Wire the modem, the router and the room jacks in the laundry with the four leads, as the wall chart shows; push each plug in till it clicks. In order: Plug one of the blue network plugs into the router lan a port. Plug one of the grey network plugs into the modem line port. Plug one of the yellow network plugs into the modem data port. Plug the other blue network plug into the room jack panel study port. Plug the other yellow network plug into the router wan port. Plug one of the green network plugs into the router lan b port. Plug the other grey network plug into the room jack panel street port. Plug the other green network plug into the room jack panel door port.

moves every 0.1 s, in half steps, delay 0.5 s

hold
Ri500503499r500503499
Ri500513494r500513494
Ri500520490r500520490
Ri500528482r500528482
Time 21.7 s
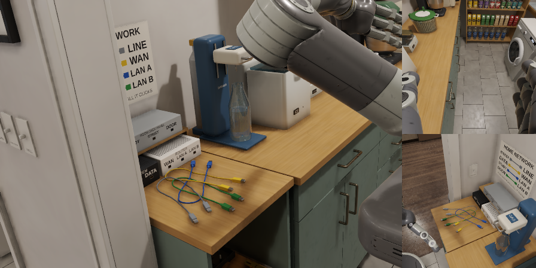C523 R609559544558548566574502433152t500408676i530590678m500590678r470590678e525528410

Ri500522485r500522485
Ri500515489r500515489
Ri500508494r500508494
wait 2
B505500500
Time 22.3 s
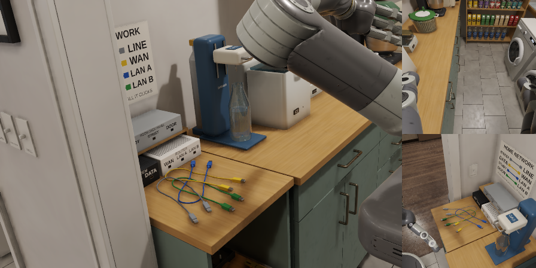C523 R609559544558548566574502433152t500407676i530617663m500590678r470617663e525528410

B519500500
B534500500
B542500500
B540500500
B529500500
B513500500
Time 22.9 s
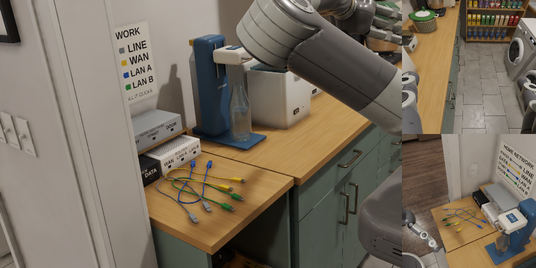C523 R608558545558548566574502433152t500407676i530624658m500590678r470624658e522528412

hold
hold
hold
hold
hold
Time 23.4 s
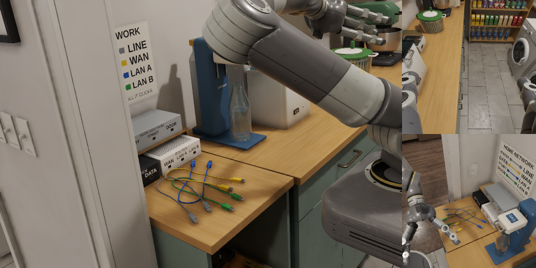C523 R593559559559548566574501433152t500407676i530623658m500590678r470623658e510528424

hold
hold
hold
R471518502503488497500t500508500m500492500
R440538502508476497500t500512500m500488500
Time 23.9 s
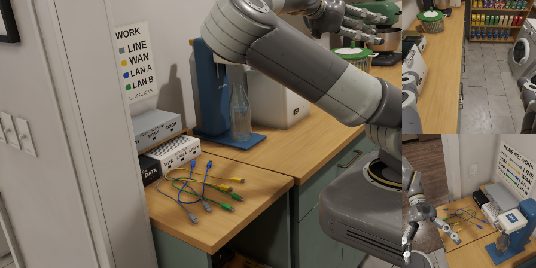C523 R594559558558548566574502433152t500407676i530623658m500590678r470623658e510528424

R420546502511472496500t500511500m500489500
R413546503511470494500t500509499m500490499
R410548506512468492500t500508499m500489499
R410546506512468492500t500507500m500489500
R408544505510468491500t500507500m500488500
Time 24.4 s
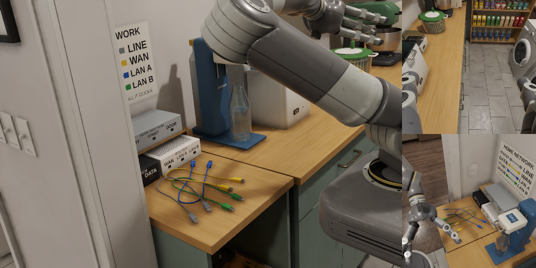C523 R590562559555546570578502438151t500411677i530623658m500586679r470623658e511528419

R408542505510468491500t500507500m500487500
R407540507510470491500t500507500m500488500
R407538507510470491500t500508499m500488500e503496503
R405538506508472492500t500508499m500488499e496502509
R405540506505474493500t500509499m500488495e492504514
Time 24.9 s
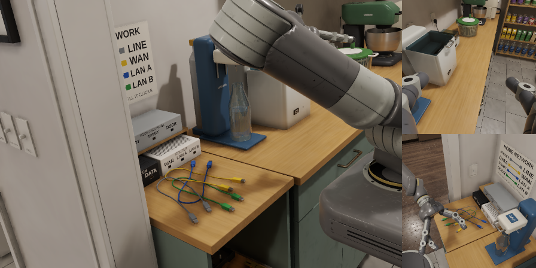C523 R565574560535534587593502463120t500425676i530623658m500568678r470623658e515526407

R407540507501476492500t500509500m500488490
R408542510499478493500t500510500m500486483
R411546509493480495500t500510501m500488487
R412548507489482495500t500510500m500489492
R414550508483486495500t500512493m500491498
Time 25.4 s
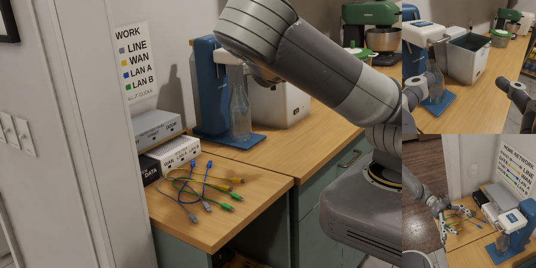C523 R538585562512524596599495488091t500436676i530623658m500550677r470623658e514527408

R418556507478488495500t500512489m500494499
R422562507473488492500t500512485m500496500
R429564508466488492500t500512487
R436562507465490491500t500510491m500499500
R445562506465490491500t500508496
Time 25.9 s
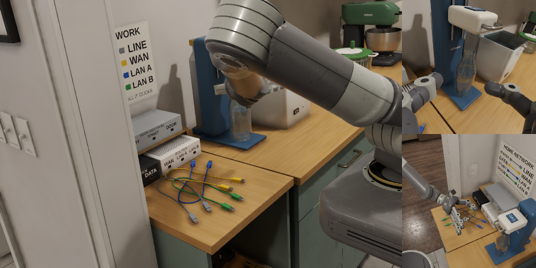C523 R513598564496528596599489507059t500448676i530623658m500530661r470623658e511530413

R450564504464490493500t500506499
R456564507464492493500t500494504m500499499
R460562506464492493500t500503501m500500499
R463564505464490493500m500500499
R466564507464490493500m500500501
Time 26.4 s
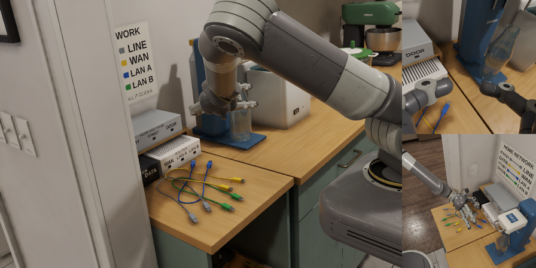C523 R493616566491554584597485520035t500467658i530623658m500525660r470623658e512525428

R469564506463490495500m500500501
R472564505465492495500e518520598
R475562507467492496500e513530589
R481554505473492497500e507534573
R486542502479494497500
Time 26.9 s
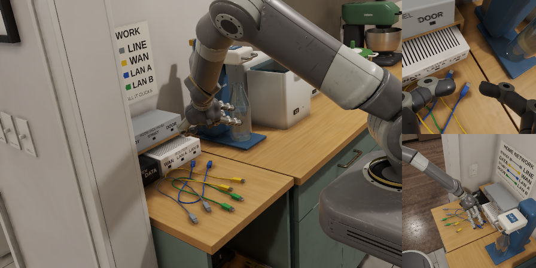C523 R481634567491578561594486532031t500471659i530623658m500525659r470623658e515524452

R491522500487496499500
hold
R500500500499500502500
hold
R501504503
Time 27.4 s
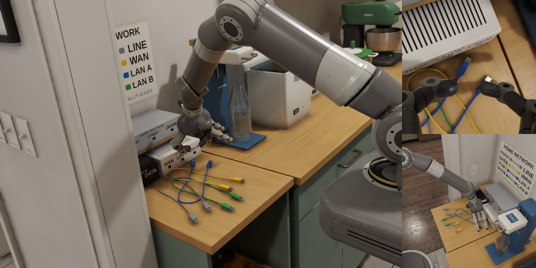C523 R474651568492593536591491541029t500472658i530623658m500525660r470623658e517532472

R496524514502500501500
R490546522505502502500
R490554522
R494548515504500502500
R499536506
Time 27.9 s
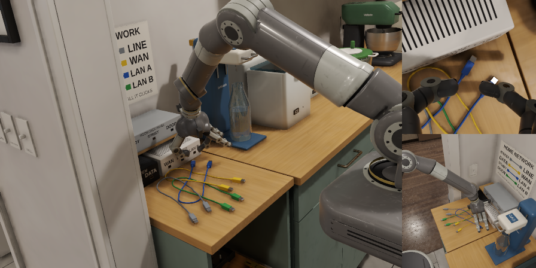C523 R473653568492594532590493543029t500472658i530623658m500525660r470623658e518533474

R500526500
R500514500
hold
R500504500500502500500
Rt500502501m500495500
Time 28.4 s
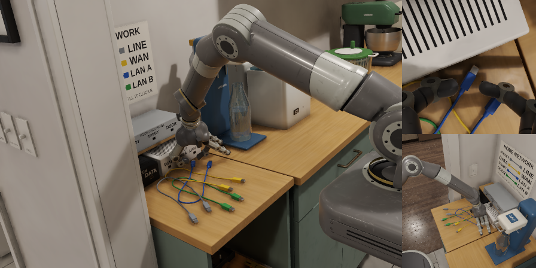C523 R471665573491593535591493542029t500472658i530623658m500525660r470623658e514542478

Rt500503501
R502504501m500495500
Rt500503500m500495500
Rt500503500m500495500
Rt500504500m500495500
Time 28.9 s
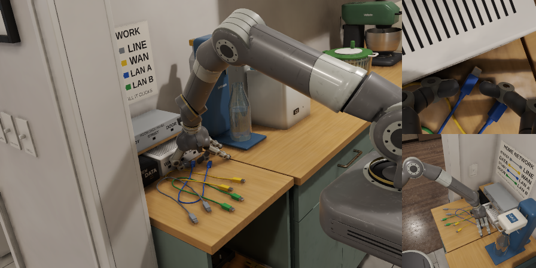C523 R471667573491593535591494541028t500474657i530623658m500525660r470623658e514543478

Rt500504500m500494499
Rt500499500m500499499
Rt500504498i500499500m500492496r500499500
Rt500509496i500496504m500485492r500496504
R502502501t500512494i500492506m500481489r500492506
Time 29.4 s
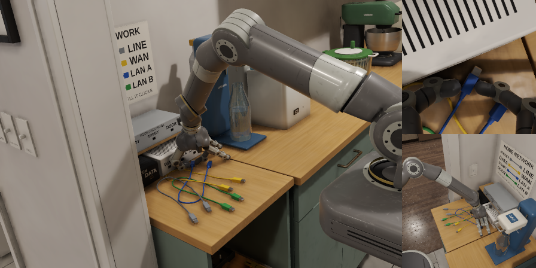C523 R471667573490593535591494541018t500476658i530623658m500517660r470623658e514543478

R502494501t500512495i500492506r500491507
R500486500i500492506m500483490r500492506
R500478500i500492505r500492506
R500470500t500508497i500492505m500487494r500492505
R500464500t500504498i500492505m500492496r500492505
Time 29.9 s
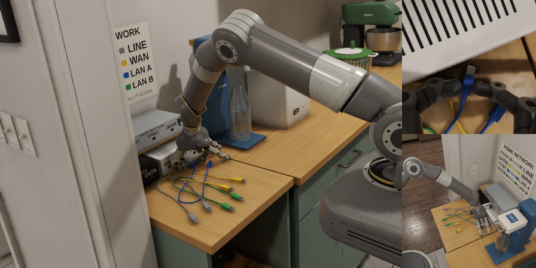C523 R471667573491593535591493541010t500479657i530619662m500512659r470621660e514543478

R500462500i500492505r500492505
R501476498i500492504r500492505
Ri500496502r500493504
Ri500497501
Ri500497501
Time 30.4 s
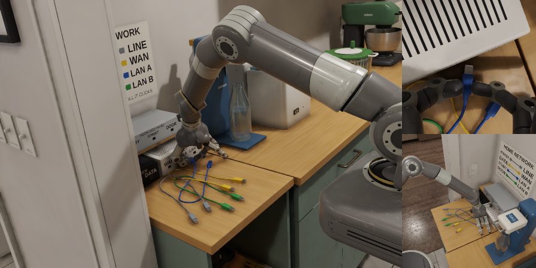C523 R471661573491593536591493541009t500480657i530607670m500513660r470609669e515539477

Rr500498501
Ri500496501r500498501
hold
R502496501500498500500
R505480493500488500500
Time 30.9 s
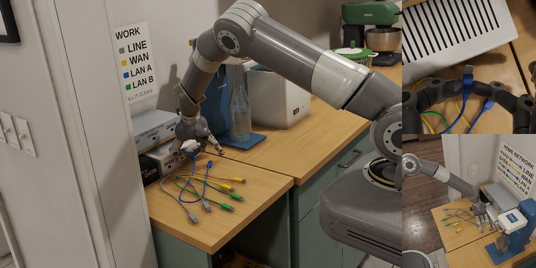C523 R471657573491593536591493541010t500479657i530597675m500513660r470600675e516538476

R512466483498476499500
R525484463498470499500t500505498m500491495r500499500
R531514450499468497500t500507497i500501500m500489494
R513530466499472497500t500508497m500487493r500499500
R492528492498480499500t500509496m500486492r500498501
R490520502t500510495m500484490
Rt500511495m500482489
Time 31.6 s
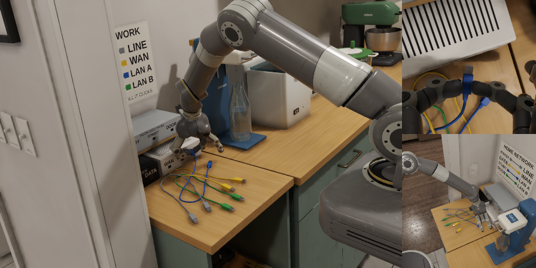C523 R473653570487593534585493552010t500479657i530594676m500513660r470598675e522530476

R500498500t500509496i500499501m500484491r500498500
Rt500506497i500498501m500489494r500498500
Rt500504499m500492496
Rt500504498i500499500
Rr500501500
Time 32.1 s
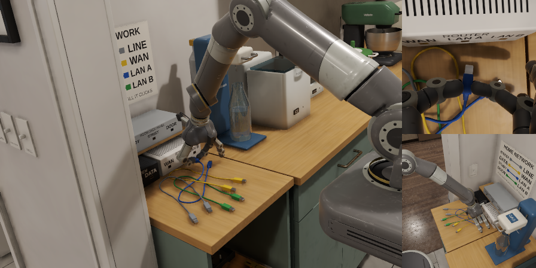C523 R474659565482594531574492567009t500480657i530595676m500513660r470595676e525529480

R496506505501500498500i500501499
R489516515502498496500
R483520519500498496500
R476514520502500496500
R476508515
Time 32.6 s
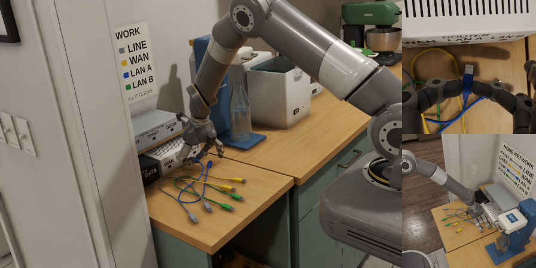C523 R474659565482594530574492567010t500480658i530593677m500513660r470593676e525529480

R480504511501496498500
R485500509500498500500
R489498506500506500500
R489498504500508500500
R489498504502506501500t500505498m500490495
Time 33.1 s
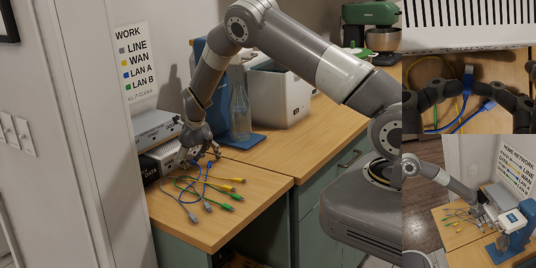C523 R470662569485594531573490567010t500480657i530594676m500513660r470594676e520536481

R495500507m500491495
R496502505500500500500m500490494
Rt500507497m500488493
R499500502t500508496m500486492
Rt500509495m500485491
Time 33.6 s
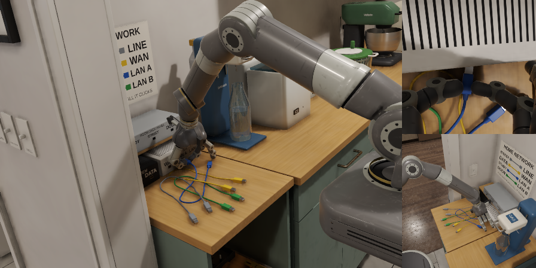C523 R466662571486594531575489565010t500480657i530594676m500513660r470594676e518539481

R498500504t500511494m500482489
R496500505t500511495
R493500506
R490500507
R490500509
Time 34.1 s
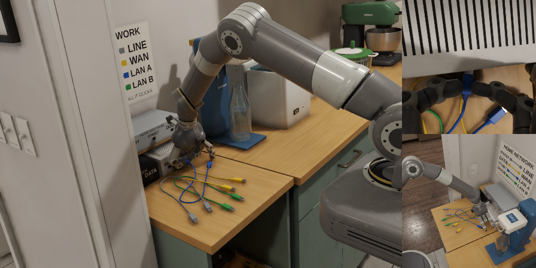C523 R466662571487594532576489564010t500480657i530594676m500513659r470594676e517540481

hold
hold
hold
R497500503t500508496m500486492
R500500500t500503499m500495498
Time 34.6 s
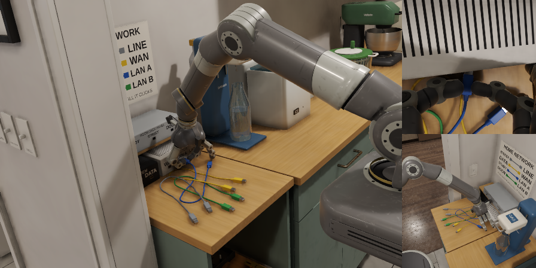C523 R466662571487594532576489564009t500480657i530594676m500513659r470594676e517541481

R501500498t500499500m500501500
R503500499499498502500t500498500m500502500
R508502497497494503500t500496500m500503500
R517502492497488503500
R525504489496488505500i500504498m500503500r500504498
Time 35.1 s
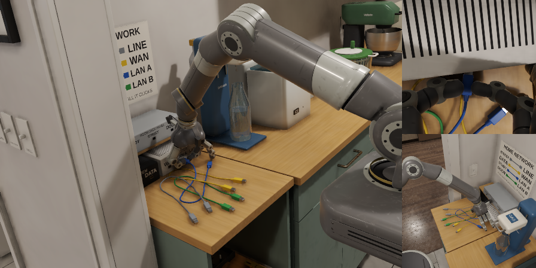C523 R466662571486594532576489564009t500480657i530594676m500513659r470594676e517540481

R526502485494488504500
R517502490
Rr500502499
R500502500499500502500t500502500
Rt500505501i500527483m500496500r500527482
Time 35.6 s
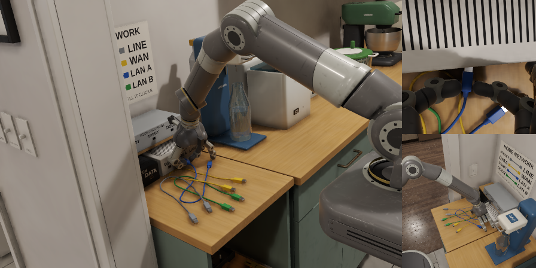C523 R468663570483594529573492568017t500476657i530594676m500516660r470594676e522536484

Rt500506501m500495500r500526483
Rt500502501
Rt500499500m500495500
Rm500495500
Rm500495500
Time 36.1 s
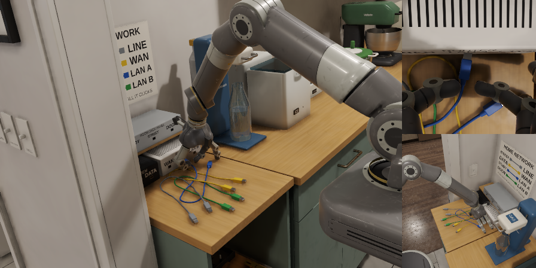C523 R471663568480594527570494571018t500477657i530599674m500518660r470600674e525534486

Rm500495500
Rt500503499i500499500m500498499r500500499
Rt500505500i500500499m500498500r500501499
Rt500507500
Rt500502500i500503497m500499500
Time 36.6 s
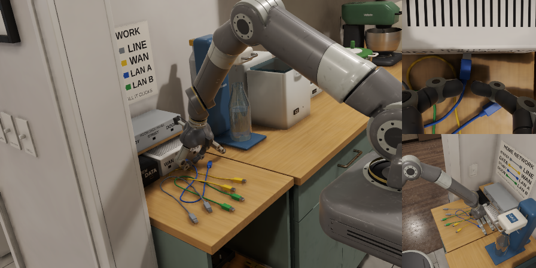C523 R471663568480594527570495571009t500479658i530624657m500511660r470624658e526534486

Rt500502499i500503498m500496498r500501499
Rt500502497i500498502m500494496r500495504
R499500502i500494505r500491507
R497500503t500505498i500491507m500493497r500491507
R493498506i500491506m500493497r500494504
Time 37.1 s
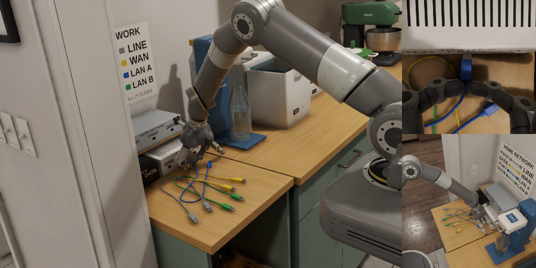C523 R471663568480594526570495571002t500482658i530620661m500507660r470622659e526534486

R492496508t500506498i500494504m500492497r500498502
R491494509i500494504m500492496
R491494511i500492505r500501499
R487494514i500493504
R485496515i500496502r500497502
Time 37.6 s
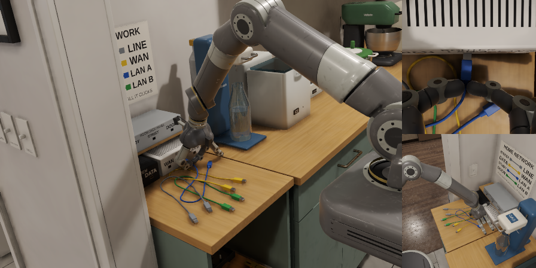C523 R471663568480594526570495571002t500481658i530614666m500507660r470610669e525535486

R484496517i500497501r500496503
Ri500496502
Ri500496502r500499500
Ri500495502r500502498
hold
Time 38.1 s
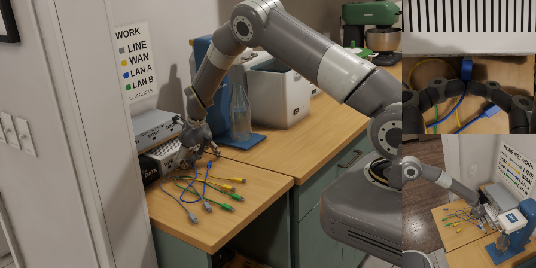C523 R470663569480595526570495571002t500481658i530603673m500506660r470608670e525536487

R486496516t500504498i500498501m500494497r500505497
R492498508t500501499i500502499m500498499r500502499
R499500502t500499500i500503499m500501500
R500502500t500498500m500502500
R500502500t500496500m500504500
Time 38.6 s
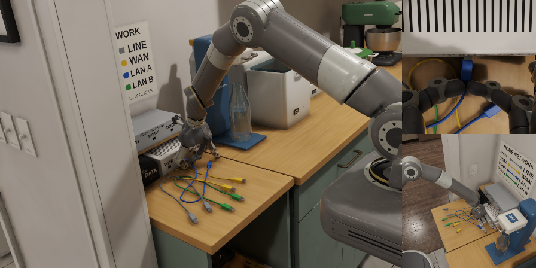C523 R470663569480595526570495572002t500481658i530597675m500506660r470602674e525536487

Rt500495500m500505500
R502502501t500491500i500512493m500512500r500509494
R503502499t500492500i500516490m500510500r500512492
R504502500t500498500i500516490r500516488
R503500499t500504500i500514489
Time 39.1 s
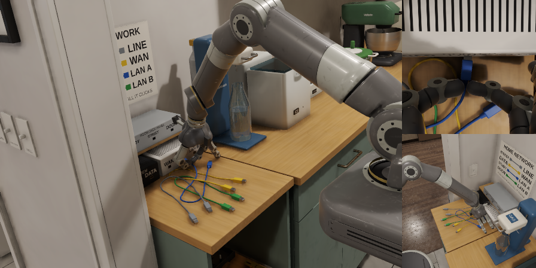C523 R470663569480594527570495572003t500481658i530599675m500507660r470604673e525535486

Ri500511491r500509493
Rr500508493
Rt500506500i500505496m500496500
Rm500495500
Rm500495500
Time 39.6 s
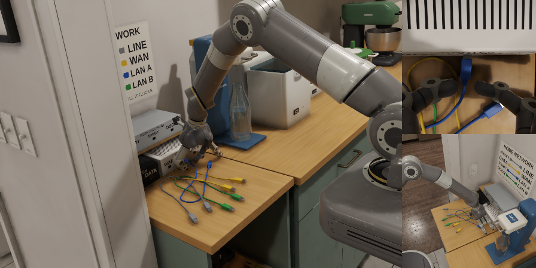C523 R471663569480594527570495571023t500473658i530615665m500519660r470615665e525535486

Rt500499500m500495500
Rm500495500
Rm500495500
Rm500495500
Rt500501500m500499500
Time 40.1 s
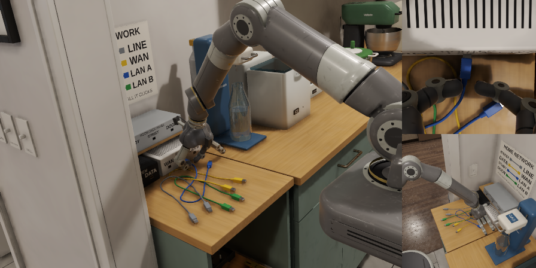C523 R470663569480594526570495571012t500480658i530625657m500516660r470625657e525535486

Rt500504499i500498501m500497498r500498501
Rt500507498i500494505m500495497r500494505
Rt500507497i500493506m500493496r500493506
Rt500505498i500492506m500495498r500492506
Ri500492506r500492506
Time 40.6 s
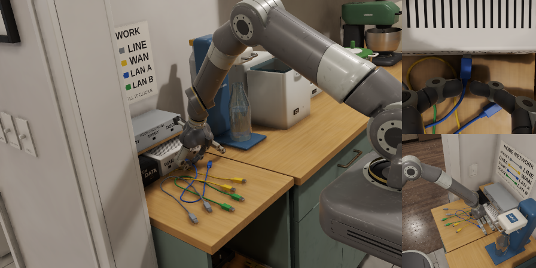C523 R471663569480594526570495571007t500479658i530625657m500509660r470625657e525535486

R497500503t500504499i500492506m500495498r500492506
R496500505i500492505r500492505
R493498506t500505498i500492505m500494497r500492505
R492494508i500492505m500493497r500492505
R490492509i500492505r500492505
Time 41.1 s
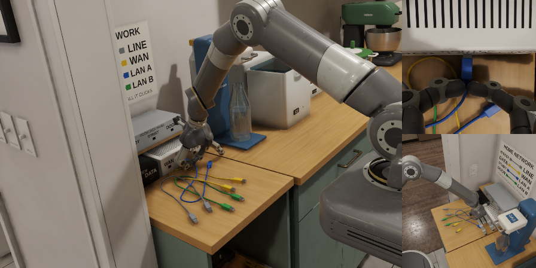C523 R471663569480594526570495571001t500483657i530616664m500507659r470616664e525535486

R489492510t500505498i500492505r500492505
R488494512
R487496514
R488496512
hold
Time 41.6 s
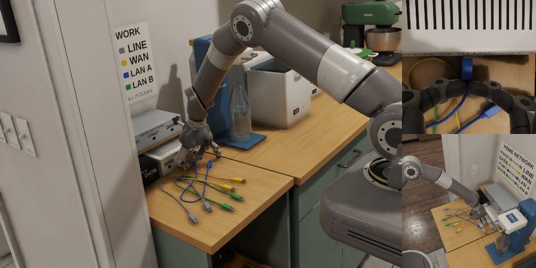C523 R470663569480594526570495571001t500483657i530605671m500508660r470605671e525535486

hold
hold
R495496507t500504498i500503498m500494496r500501499
R498496504t500499499i500512492m500502498r500505497
R502496501t500494501i500520487m500511500r500514491
